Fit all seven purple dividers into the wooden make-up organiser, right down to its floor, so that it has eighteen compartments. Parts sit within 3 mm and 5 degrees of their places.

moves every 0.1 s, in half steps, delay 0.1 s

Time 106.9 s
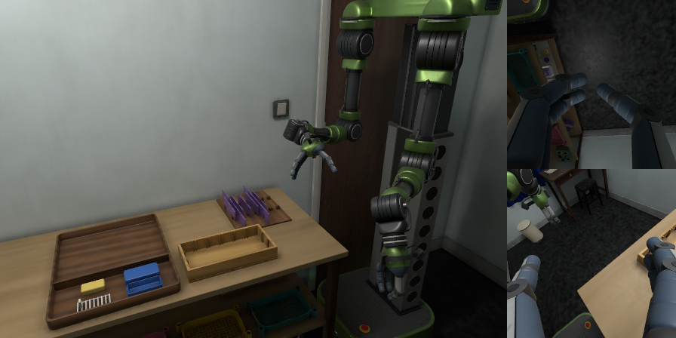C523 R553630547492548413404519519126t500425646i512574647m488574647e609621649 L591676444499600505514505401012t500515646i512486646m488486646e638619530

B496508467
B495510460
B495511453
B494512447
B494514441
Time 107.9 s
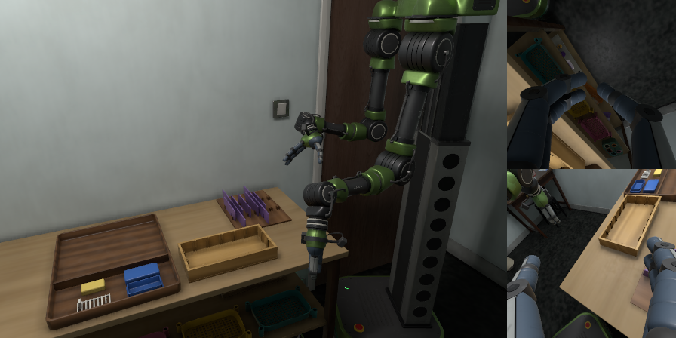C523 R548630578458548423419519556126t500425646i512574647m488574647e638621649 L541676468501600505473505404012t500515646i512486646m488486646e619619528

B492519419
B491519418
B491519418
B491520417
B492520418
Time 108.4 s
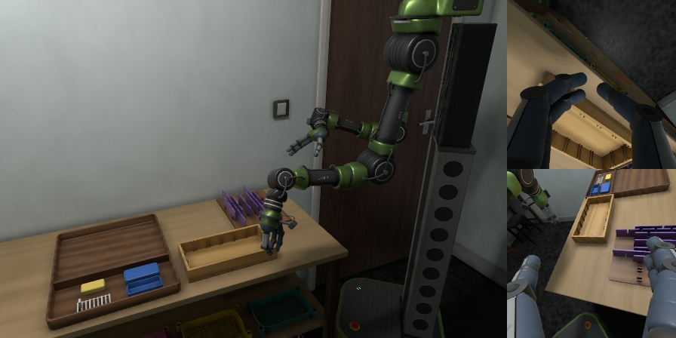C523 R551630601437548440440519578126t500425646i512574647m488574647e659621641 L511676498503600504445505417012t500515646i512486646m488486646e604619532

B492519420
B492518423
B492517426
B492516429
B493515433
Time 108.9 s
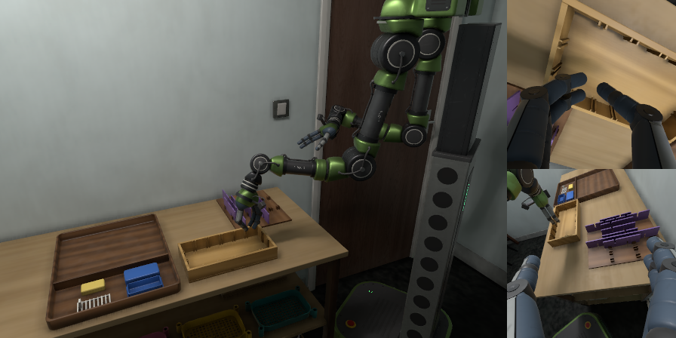C523 R561630621422548461466519592126t500425646i512574647m488574647e677621628 L493676535504600503423505437012t500515646i512486646m488486646e592619539

B493515438
B494514444
B494512450
B495510457
B496508463
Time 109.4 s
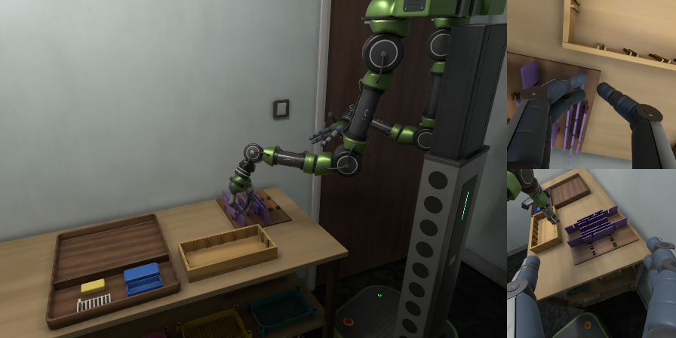C523 R573630633415548480488519597126t500425646i512574647m488574647e688621612 L487676566505600502410505456012t500515646i512486646m488486646e583619548

B497507470
B498505478
B498503486
B499501493
hold
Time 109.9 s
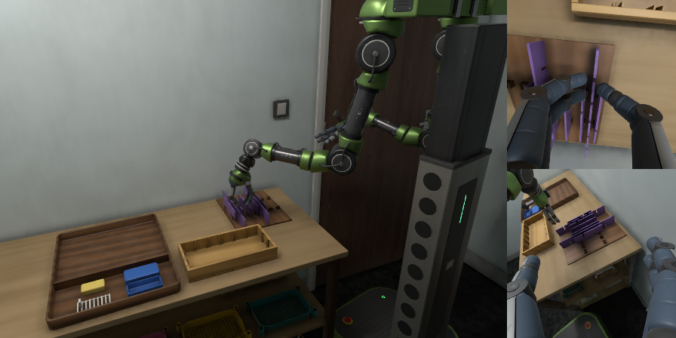C523 R578630637413548487495519598126t500425646i512574647m488574647e690621607 L486676576505600502407505463012t500515646i512486646m488486646e581619552

hold
L503508497
L502522492
L501542488
L502556484499498502500
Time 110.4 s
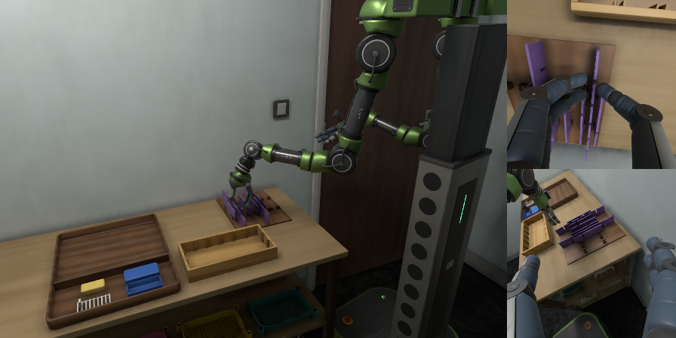C523 R578630637413548487495519598126t500425646i512574647m488574647e691621607 L486678576505600502407505463012t500515646i512486646m488486646e581619552

L502558486
L503552490
L503540497
L502530499500500500500
L502518499
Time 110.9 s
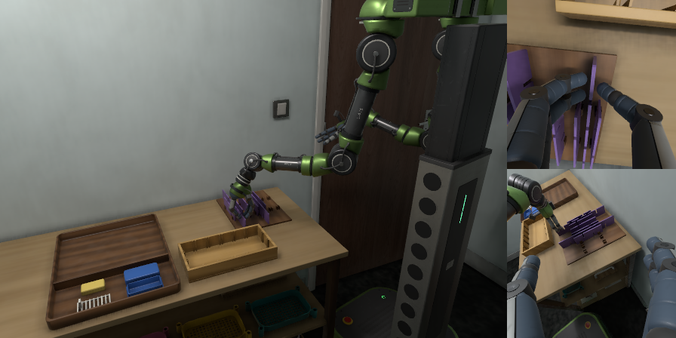C523 R578630637413548487495519598126t500425646i512574647m488574647e691621607 L486689573504600502408505462012t500515646i512486646m488486646e581619551

hold
hold
L502498501
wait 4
L500498500
hold
hold
hold
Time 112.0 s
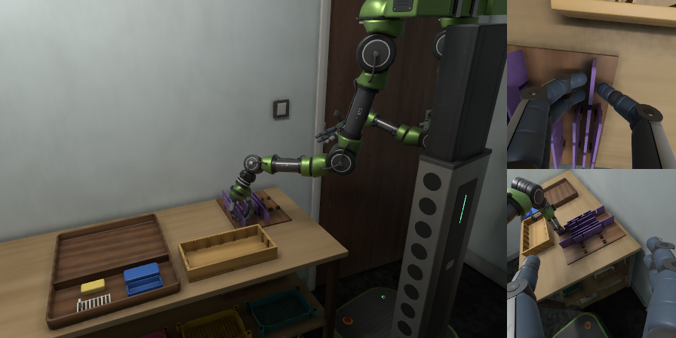C523 R578630637413548487495519598126t500425646i512574647m488574647e691621607 L486691574505600502408505462012t500515646i512486646m488486646e580619552

Lt500495500i500504500m500504500
hold
Lt500495500i500505500m500505500
Lt500495500i500505500m500505500
Lt500495500i500505500m500505500
Lt500499500i500501500m500501500
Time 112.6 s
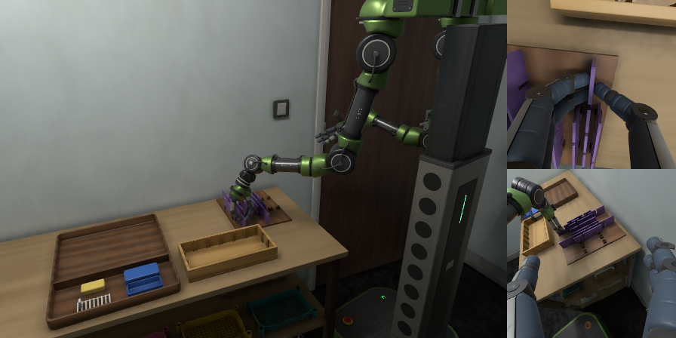C523 R578630637413548487495519598126t500425646i512574647m488574647e691621607 L486691574505600502408505462002t500510646i512491647m488491647e580619552

Lt500491495i500507497m500507497
Lt500482489i500514493m500514493
Lt500476485i500519490m500519490
hold
L502488499t500478487m500519490
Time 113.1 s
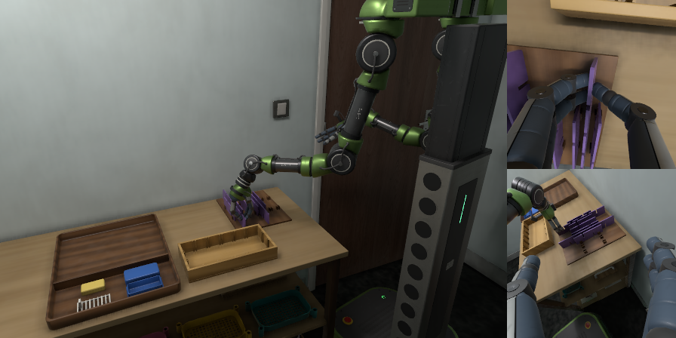C523 R578630637413548487495519598126t500425646i512574647m488574647e691621607 L486691574505600502408505462000t500507644i512492646m488492646e580619552

L502474499t500479488
L502448501
L502420501
L506398493500492500500
L512392479502480501500
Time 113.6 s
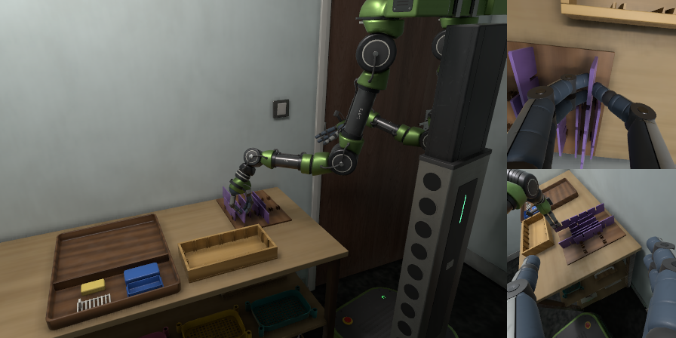C523 R578630637413548487495519598126t500425646i512574647m488574647e691621607 L486679573504600502408505461000t500507644i512492646m488492646e582619551

L519410462504462501500
L525440447504448501500
L528468437503436503500
L530486432503432503500
L532496430505430504500
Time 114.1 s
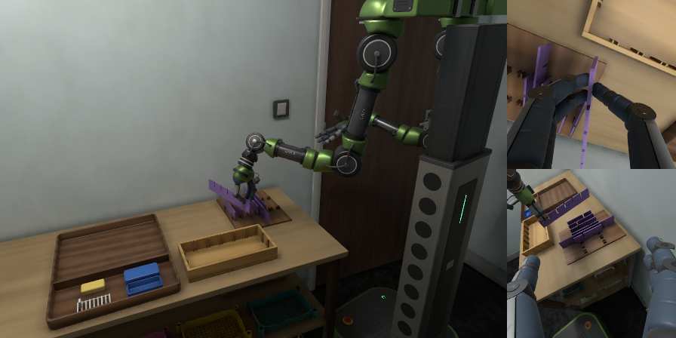C523 R578630637413548487495519598126t500425646i512574647m488574647e691621607 L490667564502600505425505434000t500507644i512492646m488492646e585620549

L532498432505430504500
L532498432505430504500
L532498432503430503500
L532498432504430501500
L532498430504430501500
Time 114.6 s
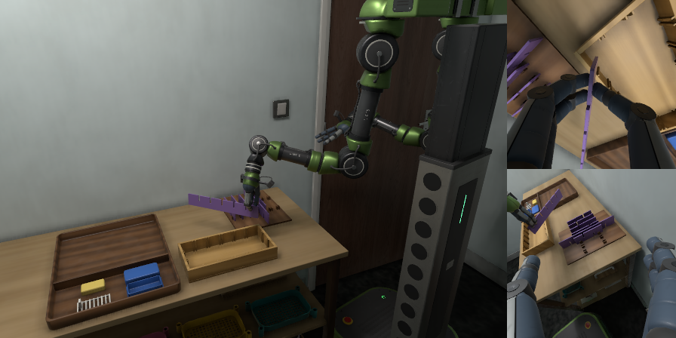C523 R578630637413548487495519598126t500425646i512574647m488574647e690621607 L497667548495600509474507404000t500507644i512492646m488492646e589621547

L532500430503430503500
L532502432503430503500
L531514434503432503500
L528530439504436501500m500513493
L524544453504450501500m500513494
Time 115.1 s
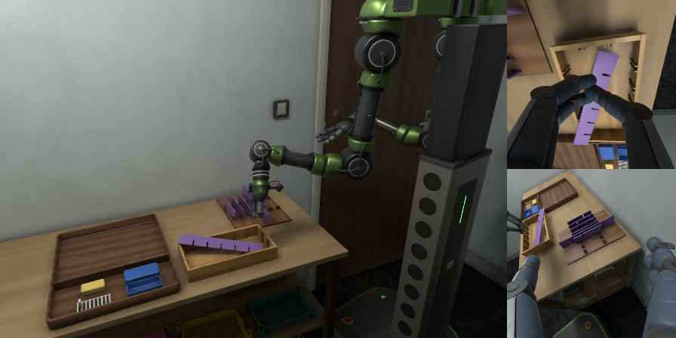C523 R578630637413548487495519598126t500425646i512574647m488574647e690621607 L503668535489599508520510403000t500500641i512497644m488497644e591621545

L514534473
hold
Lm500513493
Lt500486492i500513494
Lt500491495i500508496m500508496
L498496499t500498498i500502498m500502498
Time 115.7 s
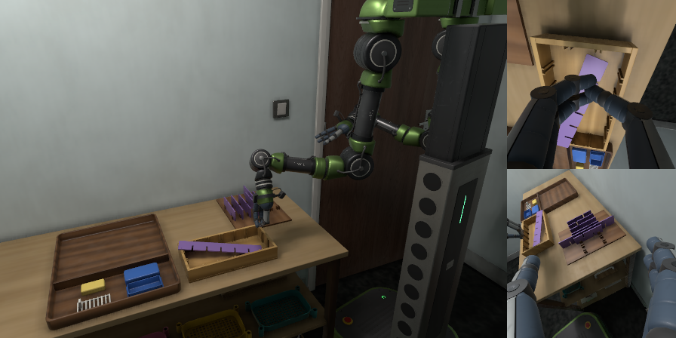C523 R578630637413548487495519598126t500425646i512574647m488574647e690621607 L505674530488599507537511408000t500501641i512497644m488497644e591621545

L494494498501502502500t500517503i500484502m500483502
L487490496500504506500t500531504i500467503m500471503
L478484496500506508500t500536504i500470503m500466503
L468478495499508510500t500528502i500475501m500475501
L460472493499510512500t500515500
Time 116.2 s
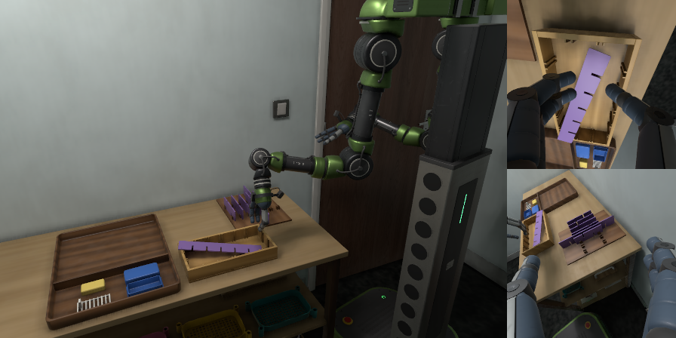C523 R578630637413548487495519598126t500425646i512574647m488574647e690621607 L502672530485599508534513407045t500531645i512469647m488469647e591621545

L453466491499510512500t500506500
L447462489497512510500
L439470487493512502500t500499500i500500499
L435486488491514493500t500499500
L437512488489512488500
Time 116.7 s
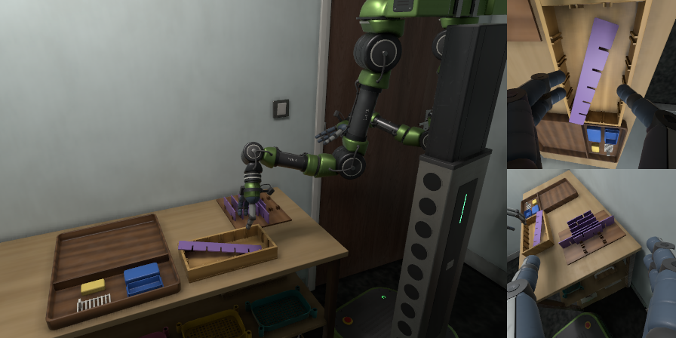C523 R578630637413548487495519598126t500425646i512574647m488574647e690621607 L490666528480598507525512404063t500540645i512461647m488460647e584620544

L444534491490512491500m500501500
L458554494491512493500i500500501
L468562497492512498500
L475562501496512501500
L481560503497510503500
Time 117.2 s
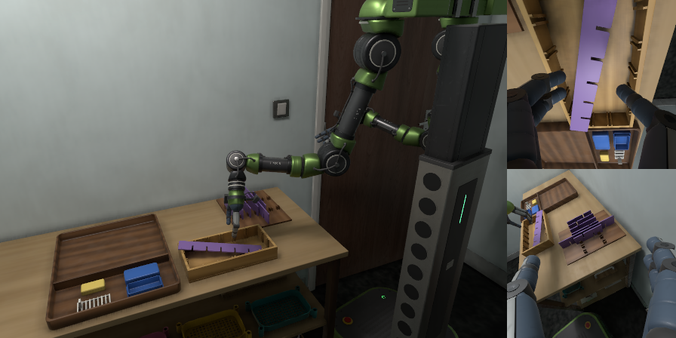C523 R578630637413548487495519598126t500425646i512574647m488574647e690621607 L479675526487599502517504401062t500540645i512461647m488461647e571617544

L484552504499508504500
L489544503499508504500
L493532502
L497522503501504504500
L499512502501504502500
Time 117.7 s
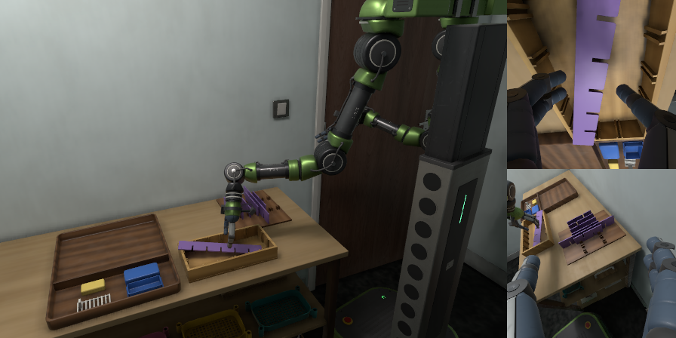C523 R578630637413548487495519598126t500425646i512574647m488574647e690621607 L475686527484599502511503401062t500540645i512461647m488461647e568616545

hold
hold
hold
L500506500
L498516499
L498526499
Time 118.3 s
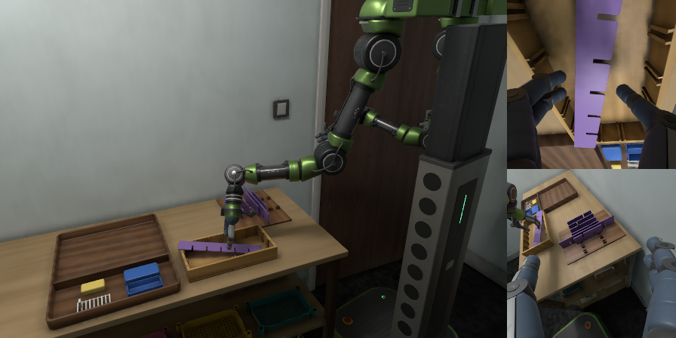C523 R578630637413548487495519598126t500425646i512574647m488574647e690621607 L475688527484599502509504401062t500540645i512461647m488461647e567616545

L498530499
L498528499
L498522499
L498516499
L500512500
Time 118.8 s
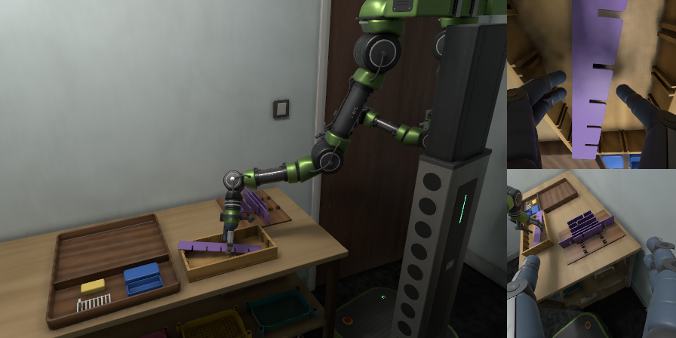C523 R578630637413548487495519598126t500425646i512574647m488574647e690621607 L474694527484599502509504401062t500540645i512461647m488461647e565615545

hold
hold
hold
Lt500496500i500504500m500504500
Lt500495500i500505500m500505500
Lt500495500m500505500
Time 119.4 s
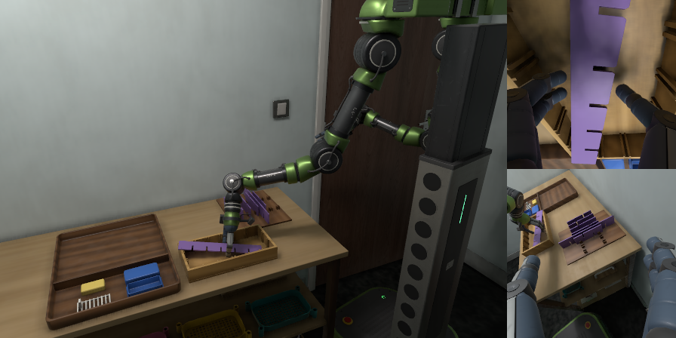C523 R578630637413548487495519598126t500425646i512574647m488574647e691621607 L474695527484599502509504401057t500537645i512464647m488464647e564614544

Lt500495500i500506500m500505500
Lt500495500i500506500m500505500
Lt500495500i500506500m500506500
Lt500499500i500501499m500506499
Lt500497499i500503499m500502499
Lt500491498i500507498m500506498
Lt500486497i500510498m500509498
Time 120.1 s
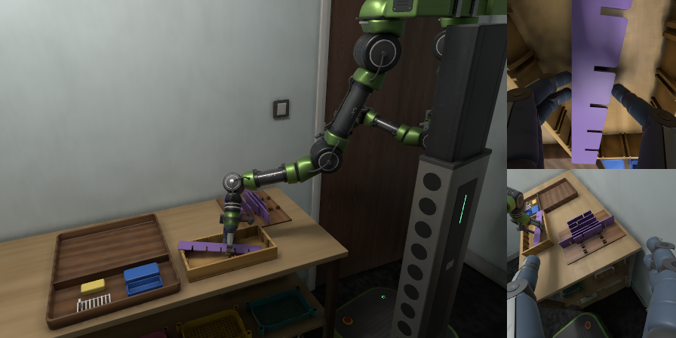C523 R578630637413548487495519598126t500425646i512574647m488574647e690621607 L474695527484599502509504401046t500532645i512469647m488469646e564614545

Lt500486497i500511498m500510498
hold
Li500511498m500511498
L502492499
L502486499
L504478499
L504472499
L506462500
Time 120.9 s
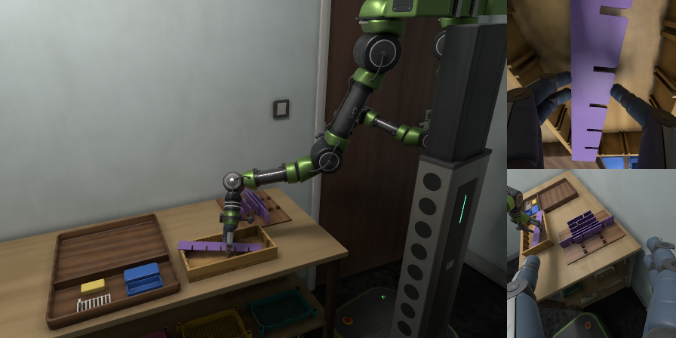C523 R578630637413548487495519598126t500425646i512574647m488574647e691621607 L474693527484599502509504401045t500531645i512469647m488469647e565615544

L504452499
L504442499
L504438499
L502444501
L502456501
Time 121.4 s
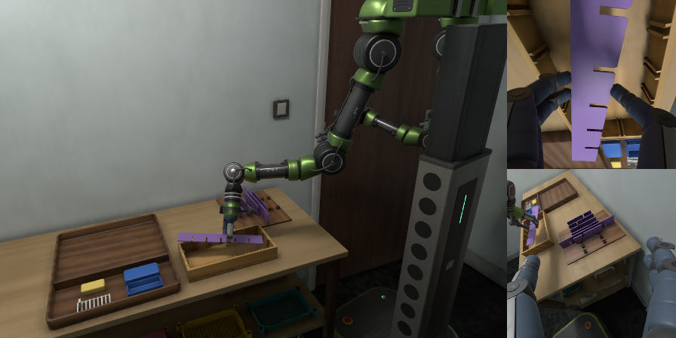C523 R578630637413548487495519598126t500425646i512574647m488574647e691621607 L475683527484599502509504401045t500531645i512469647m488469647e568616545

L502472501
hold
hold
hold
L502498499
hold
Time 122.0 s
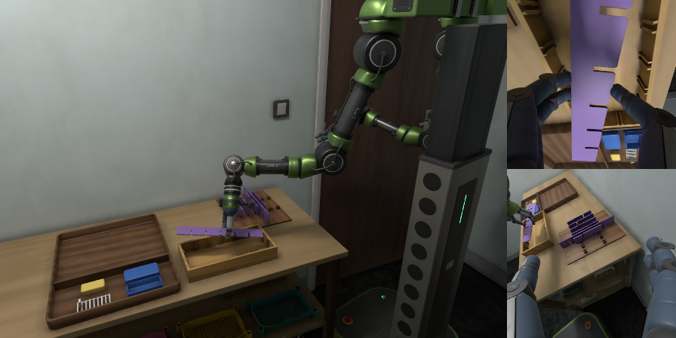C523 R578630637413548487495519598126t500425646i512574647m488574647e690621607 L474678527484599502509504401045t500531645i512469647m488469647e568616545

hold
L503498497
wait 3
R499500498t500504500i500496500m500496500 L503494503
R495500495499500498500t500512500i500488500m500488500 L504490507502502501500
R488500492497500495500 L507486512505506497500
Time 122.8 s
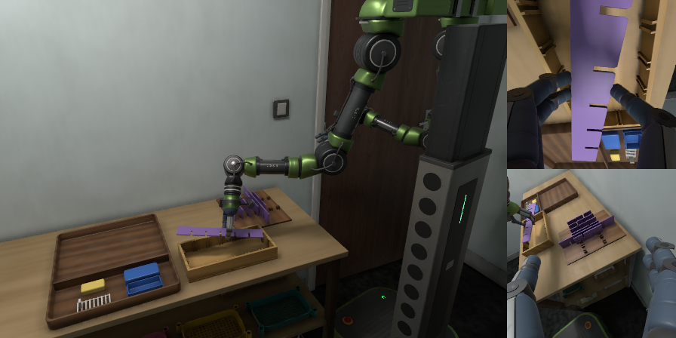C523 R577630637414548487495519598126t500427646i512571647m488571647e690621607 L475678527484599502509504401045t500531645i512469647m488469647e568616544

R482500489495500495500t500511499i500489499m500489499 L510482517507510496500
R473500484494500492500t500511499i500490499m500490499 L514476525510514494500
R466502480492500492500t500511500i500489500m500489500 L516470532512516493500
R459502476491500489500t500512500i500488500m500488500 L523466538514520494500
R454504472489500487500t500513500i500487500m500487500 L525464543517522492500
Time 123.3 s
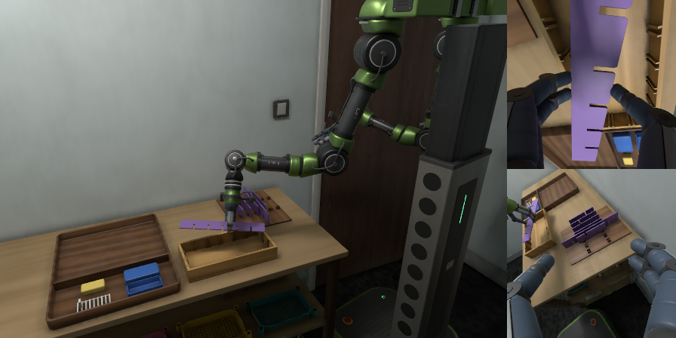C523 R572631634416553484497523597090t500446645i512553646m488553646e687621610 L477674532488599510501510401045t500531645i512469647m488469647e569616545

R449502469489500487500t500512500i500488500m500488500 L528462547519526493500
R448504464489500487500t500512500i500488500m500488500 L530462548521526493500
R448502464487500486500t500512500i500488500m500488500 L534466549522528496500
R448502464487500486500t500512500i500488500m500488500 L536470548522526496500
R447504466487500486500t500512500i500488500m500488500 L538472548521526498500
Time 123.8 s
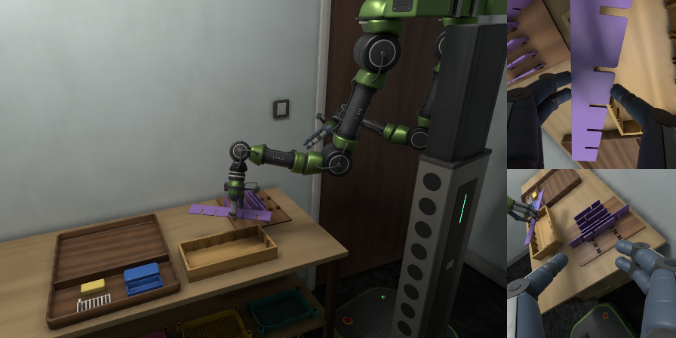C523 R559632626423560479500533594051t500466645i512534647m488534647e677620615 L484666544497596527481526405045t500531645i512469647m488469647e575618545

R445504466487502486500t500512500i500488500m500488500 L538476548523526498500
R445504466487502486500t500512500i500488500m500488500 L540480551525526499500
R445506466487504486500t500504499i500497499m500497499 L540482551525524501500
R445506468489504487500t500512496i500491497m500491497 L542484551525522501500
R445506468489504488500t500502500i500499500m500499500 L542486551527522501500
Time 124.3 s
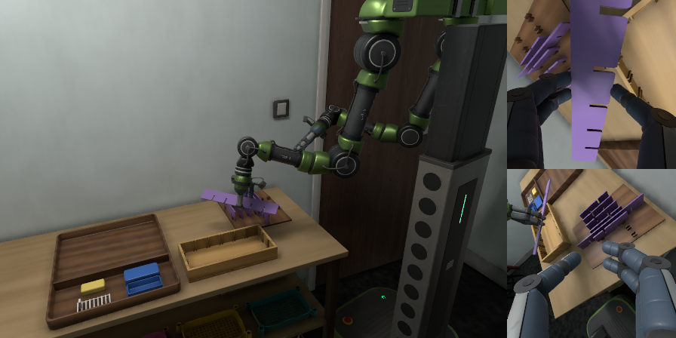C523 R547633620429566475505541591026t500479645i512521646m488521646e668618617 L491662554504591542466540415045t500531645i512469647m488469647e580619545

R447506468489504488500t500510497i500492498m500492498 L544490552529520502500
R447508468487506488500t500497502i500500502m500500502 L544492552531518502500
R445508468487508488500t500504499i500497500m500497500 L543494554531518502500
R445506468489508488500t500510496i500492498m500492498 L541494553530516504500
R445506466489508488500t500497502i500501501m500501501 L541494553530516504500
